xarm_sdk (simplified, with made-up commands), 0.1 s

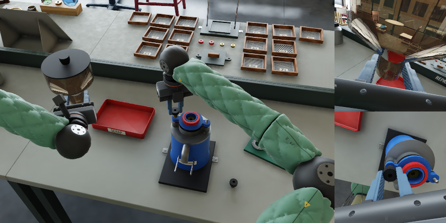R 810 -88 249, 0 1 -100, 54 -84 -1, 25. L 669 181 371, 86 48 -16, 49 -87 0, 47. Base. Camera 103 -318 1016, 65 24 -72, 31 -95 -4
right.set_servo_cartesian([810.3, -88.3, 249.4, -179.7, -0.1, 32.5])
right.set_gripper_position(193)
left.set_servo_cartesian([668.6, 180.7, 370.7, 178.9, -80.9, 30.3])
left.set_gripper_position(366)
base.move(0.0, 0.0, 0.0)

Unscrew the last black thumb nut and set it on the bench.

right.set_servo_cartesian([810.6, -88.4, 252.4, -179.7, -0.1, 35.2])
right.set_gripper_position(0)
left.set_servo_cartesian([668.5, 180.8, 371.2, 178.9, -81.0, 30.3])
left.set_gripper_position(289)
